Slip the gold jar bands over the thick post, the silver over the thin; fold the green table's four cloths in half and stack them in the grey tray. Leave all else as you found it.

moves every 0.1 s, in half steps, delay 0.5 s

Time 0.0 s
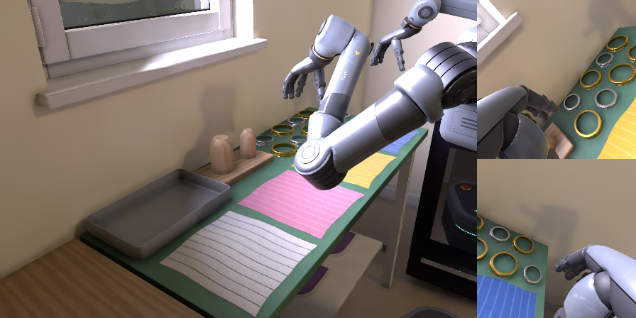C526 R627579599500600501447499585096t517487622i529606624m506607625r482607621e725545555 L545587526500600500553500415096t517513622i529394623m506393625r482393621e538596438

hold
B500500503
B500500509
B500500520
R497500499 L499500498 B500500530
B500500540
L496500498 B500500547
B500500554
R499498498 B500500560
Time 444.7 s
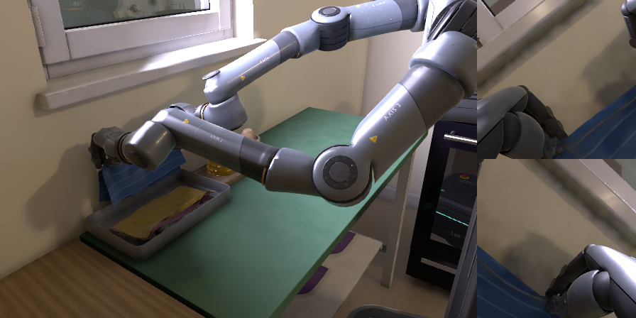C526 R448599491455582535435443550000t517544623i524558626m506556625r487548621e553536508 L420600454458582539560557444000t512454622i524446624m506441626r487451621e537578391

hold
hold
hold
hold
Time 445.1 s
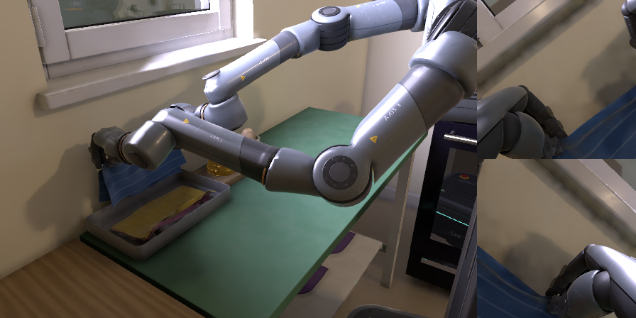C526 R448599491455582535435443550000t517544623i524558626m506556625r487548621e553536508 L420600454458582539560557444000t512454622i524446624m506441626r487451621e537578391

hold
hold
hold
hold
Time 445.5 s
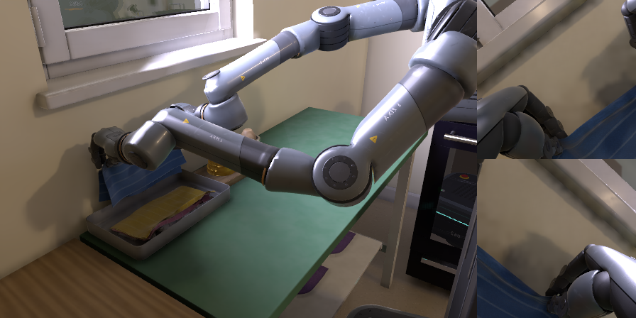C526 R448599491455582535435443550000t517544623i524558626m506556625r487548621e553536508 L420600454458582539560557444000t512454622i524446624m506441626r487451621e537578391

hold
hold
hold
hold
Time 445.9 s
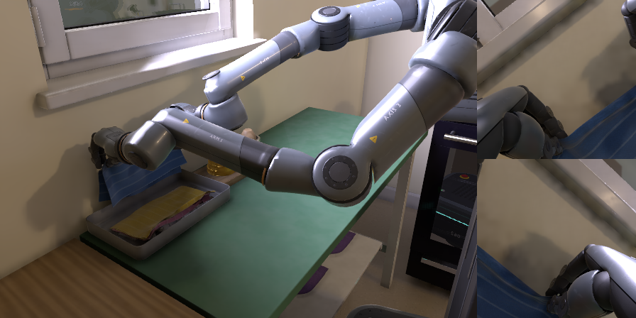C526 R448599491455582535435443550000t517544623i524558626m506556625r487548621e553536508 L420600454458582539560557444000t512454622i524446624m506441626r487451621e537578391

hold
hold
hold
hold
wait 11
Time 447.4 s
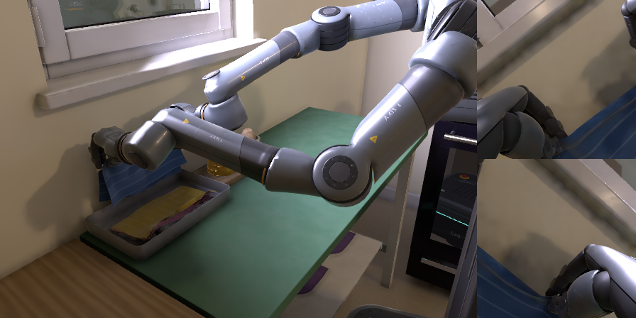C526 R448599491455582535435443550000t516545623i524558626m506556625r487548621e553536508 L420600454458582539560557444000t512454622i524446624m506441626r487451621e537578391

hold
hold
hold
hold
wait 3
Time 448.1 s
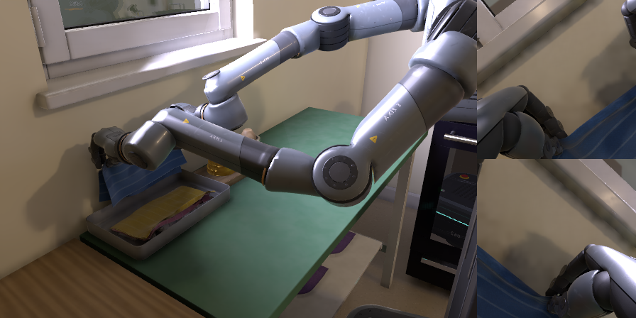C526 R448599491455582535435443550000t516545623i524558626m506556626r487548621e553536508 L420600454458582539560557444000t512454622i524446624m506441626r487451621e537578391

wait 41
R499506498 L499508498
R498516497 L497516495
R499522494e505526485 L497522495
R498526492e509526480 L498526492
R502528492e508522479 L502528492499500498500
R505524490499500498500 L507526491
R510524489 L510524489498500497500
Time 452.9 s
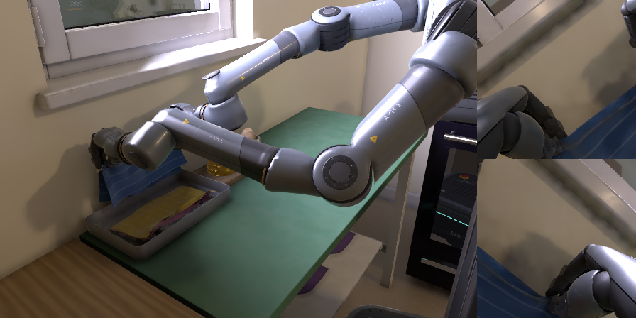C526 R448599491455582535435443550000t516545623i524558626m506556626r487548621e553536507 L420600454458582539560557444000t512454622i524446624m506441626r487451621e537578391

R514524489496500498500 L513522487496500498500
R515522491496500498500 L516522488496500498500
R517520490497500495500 L517522490497500495500
R519520489496500493500 L516520488495500496500
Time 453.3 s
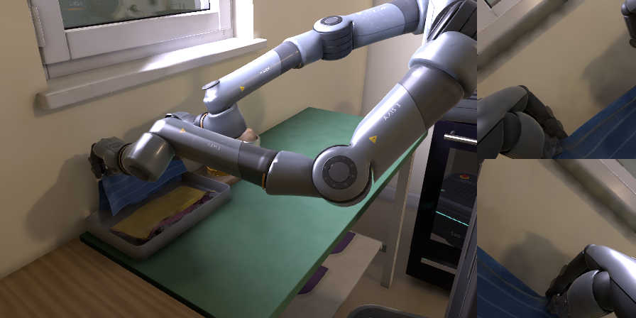C526 R448605489455582535435443550000t516545623i524558626m506556626r487548621e555542503 L420606453459582539560557444000t512454622i524446624m506441626r487451621e537579391

R517520490497500495500 L518520487495500496500
R518520487497500495500 L518520487494500494500
R518520487494500494500 L518520487494500494500
R519518489494500494500 L518518487497500495500
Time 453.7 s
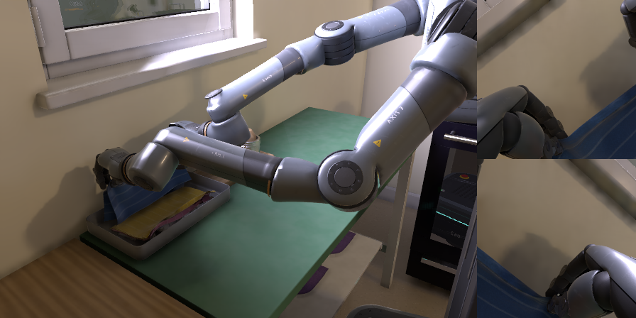C526 R450610487457584534434445552000t516545623i524558626m506556626r487548621e556544502 L422611450460584537561555443000t512454622i524446624m506441626r487451621e539580390

R519518489496500493500 L518518487497500495500
R518520487496500493500 L518518487495500496500
R520520486494500494500 L518518487494500494500
R520518486495500496500 L520518486494500494500
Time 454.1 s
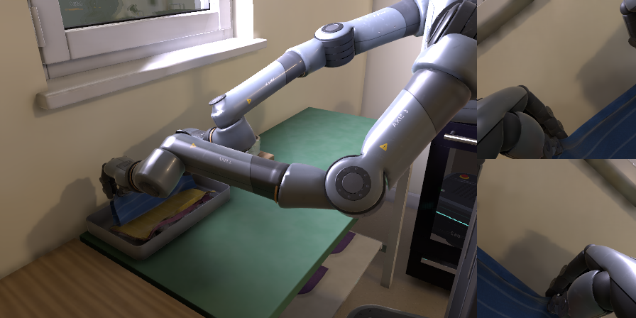C526 R454615484460586531432449553000t516545623i524558626m506556626r487548621e556545502 L426616447464587534563550440000t512454622i524446624m506441626r487451621e542582387

R519516489497500495500 L520516486495500496500
R520516486496500493500 L520516486494500494500
R520514486496500493500 L520516486494500494500
R521514485496500493500 L520514486494500494500
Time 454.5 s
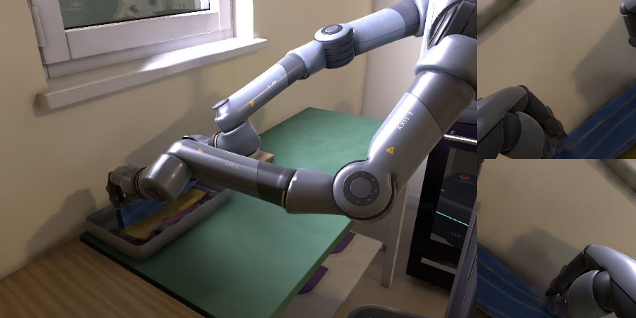C526 R458620481464589528430455555000t516545623i524558626m506556626r487548621e556546503 L430620444467589531565546439000t512454622i524446624m506441626r487451621e544583385

R521514488494502494500 L521514485494500494500
R519512489495500496500 L516510488497500495500
R514508492498500497500 L513508490498500497500
R507504496
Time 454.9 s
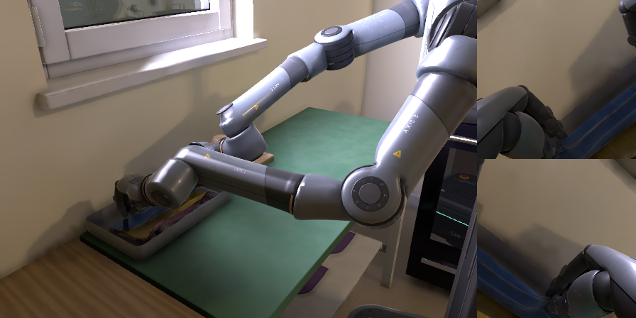C526 R463623478468591525428460556000t516545623i524558626m506556626r487548621e556548504 L435624441471592527567540437000t512454622i524446624m506441626r487451621e547584383

R502500499499500498500
R501500502
hold
hold
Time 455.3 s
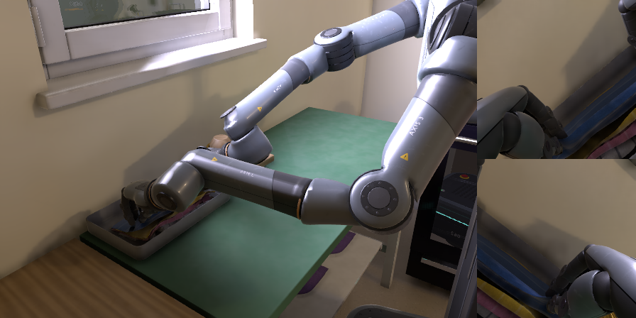C526 R467627475472594522426465557000t516545623i524558626m506556626r487548621e556548505 L439627438474594524568535436000t512454622i524446624m506441626r487451621e550584380

hold
hold
hold
hold
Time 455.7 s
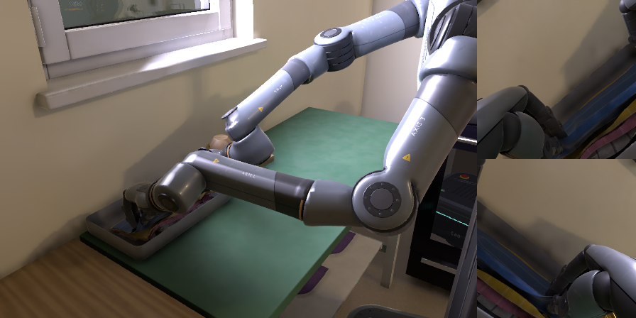C526 R468627474473594521426466558000t516545623i524558626m506556626r487548621e556548505 L440628437475594524568534436000t512454622i524446624m506441626r487451621e550584380

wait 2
Rt505530483i498477489m500490494r500503500 L502500499t509471484i499517492m500513494r500498500
Rt502509495i499492496m500500497r499511501 Lt506493495i500503497m500503497r499492500
Rt501487500i501507499m500509499r499515500 Lt505515501i501489500m500493499r499488500
Rt501481501i501510499m500511500r498518501 Lt505521502i501486501m500491499r499484501
Rt501478501i501512499m500511500r499511499 Lt505523502i501485501m500491500r499488500
Rt500488501i501507500m500505500 Lt501512501i501493501m500496500
Rt500496500i500502500 Lt500503500i500498500
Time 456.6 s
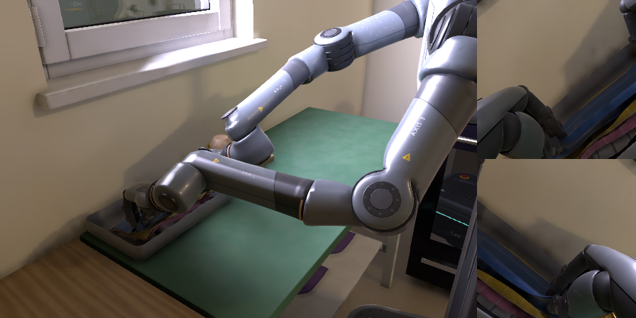C526 R468627474473594521426466558000t516545623i524558626m506556626r487549621e556548506 L440628437475594524568534436000t512454622i524446624m506441626r487450621e550584379

Rt500501500 Li500501500
hold
R500498500 L500498500
R500496500
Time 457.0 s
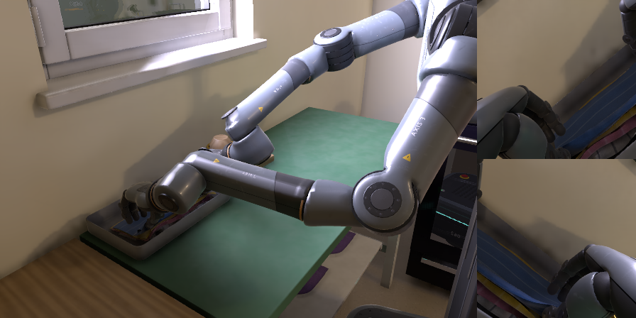C526 R468627474473594521426466558021t517529623i525566624m506567625r486567622e556548506 L440628437475594524568534436022t517472624i525433625m506433625r486434622e551584379

L500496500
R500496500 L501496502
R500496500 L501494502
R502494499 L500494500
R503492498 L502492499
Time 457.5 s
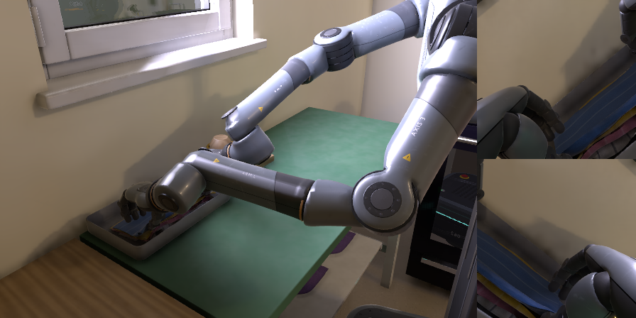C526 R468627474473594521426466558026t517525623i525568624m506569624r486568621e556548506 L440628437475594524568534436027t517475624i525432625m506432625r486432621e551584379

R503488498 L503488498
R503484498 L503484498
R505478497 L505478497
R507472496e496490516 L507472496
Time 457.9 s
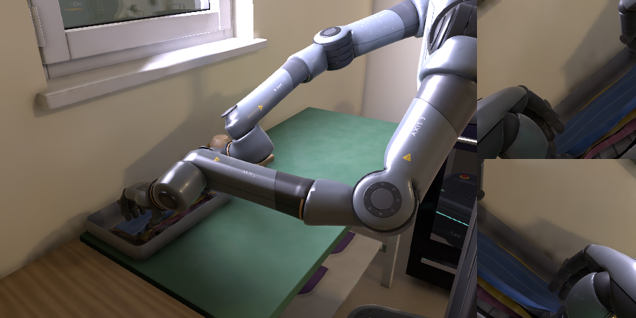C526 R468626474473594521426466558026t517525623i525568624m506569624r486568621e556548506 L440627437475594523568534436027t517475624i525432625m506432625r486432621e551584379

R508466493 L508466493
R509464495 L509462492
R509464495 L509462492
R508466493 L509466495
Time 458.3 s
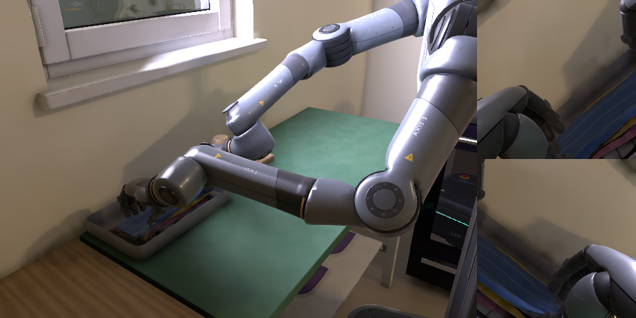C526 R469623474473594521426466558026t517525623i525568624m506569624r486568621e555546507 L441624437475594524568534436027t517475624i525432625m506432625r486432621e551584378

R506474494e496476500 L507474496e503500498
R505482497e496476500 L503482498
R502490499e497484499 L502490499
R500496500
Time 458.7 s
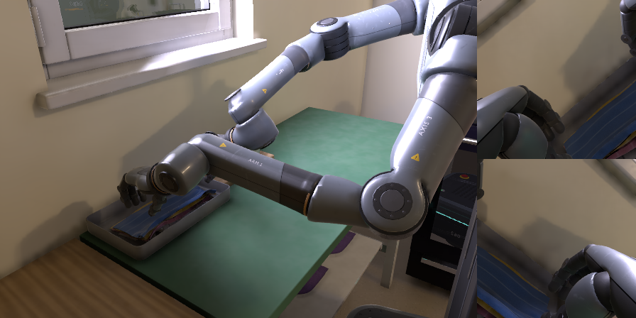C526 R470616473473594521426466558026t517525623i525568624m506569624r486568621e554543511 L442616435475594524568534436027t517475624i525432625m506432625r486432621e552583375

hold
hold
R512492500t499495500i500504500m500504500r500505500 L511492498499500498500t500503500i500496500m500496500r500496500
R522482498499500498500t499490500i501510500m500510500r499510500 L520482495496500498500t500509500i501491500m500491500r499490500
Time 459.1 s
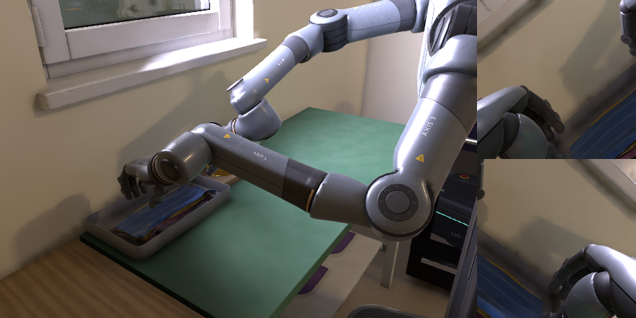C526 R472610472473594521426466558026t517525623i525568624m506569624r486568621e553538512 L444611435475594524568534436027t517475624i525432625m506432625r486432621e553583374

R534472498498502497500t500485500i501515500m500515500r499513500 L531472493496500498500t500514500i501486500m500486500r499487500
R543466498497502495500t500482500i502517500m500517500r498517500 L540466492495500496500t500517500i502483500m500483500r498483500
R552466501496500493500m500512500r499513500 L548466495494500494500t500514500i501487500m500487500r499487500
R560470503496500493500m500507500 L556470497494498494500m500492500
R565476508496500493500 L562476502495500496500
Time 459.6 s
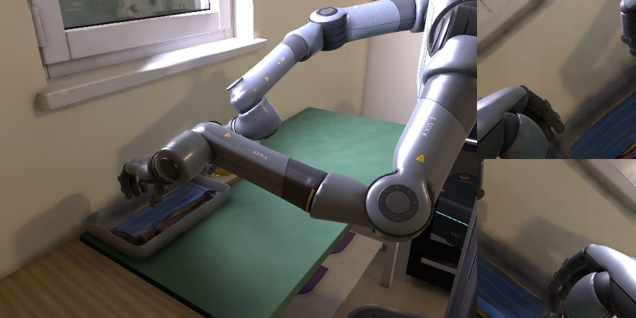C526 R472610471473594521426466558028t517525623i526569624m506569624r485569621e553536513 L444610434476594523569534436028t517475624i526431625m506431625r485431621e553583373

R567482511496500493500i500501500 L564482506497500495500
R568484513497502495500e508492540 L565484508496500493500
R568486513497502495500 L563484509
R563488511497500495500 L558486507495500496500
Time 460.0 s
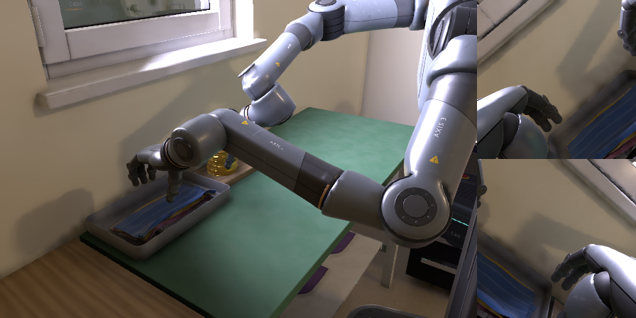C526 R482603471476595519425470559065t517506624i527588625m506588625r484587621e553531520 L453604433478596520570529435063t517493624i527413625m506413625r484413621e557582368

R555488509497500495500e504480523 L552490506
R542490508e503474512 L540492504498500497500e516500495
R529496506500500496500e502474503 L525494503498500497500
R514498503 L513498502
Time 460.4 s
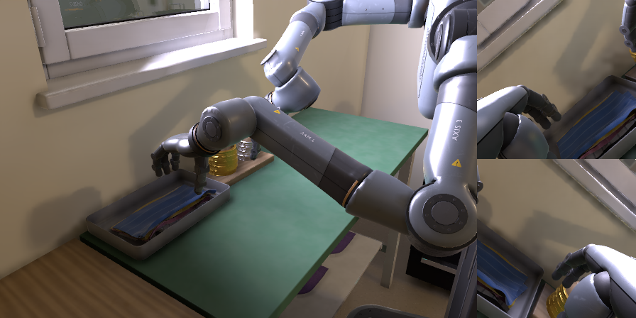C526 R496598473480597516424474560070t517503623i527590625m506590625r484590621e554527529 L467599434482597517571525434070t517497624i527410625m506410625r484410621e565582364

hold
R500500500
hold
hold
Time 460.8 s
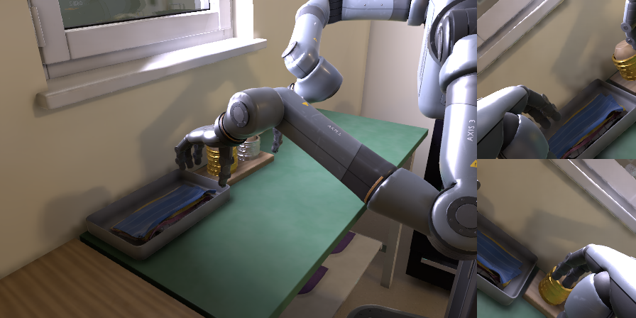C526 R509595475482597513423478560070t517503623i527590625m506590625r484590621e555523534 L479596435484598514572522434070t517497624i527410625m506410625r484410621e572582361

hold
hold
hold
hold
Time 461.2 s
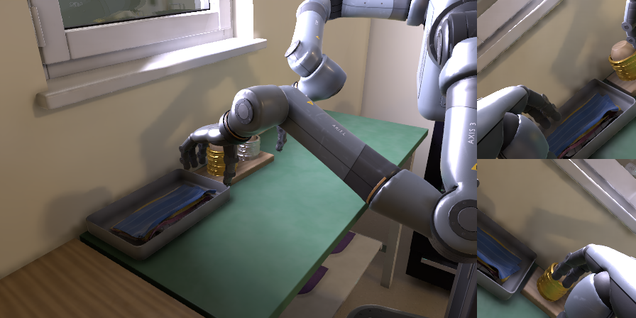C526 R510595475483598513423479560070t517503623i527590625m506590625r484590621e556521535 L480596435484598514572521434070t517497624i527410625m506410625r484410621e572582361

hold
hold
hold
hold
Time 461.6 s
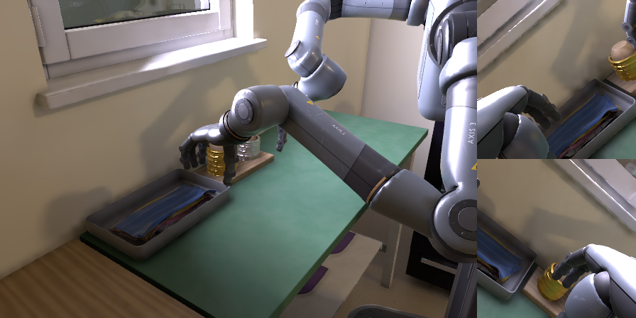C526 R510595475484598513423479560070t517503623i527590625m506590625r484590621e556521534 L480596435484598514572521434070t517497624i527410625m506410625r484410621e572582361

hold
hold
hold
hold
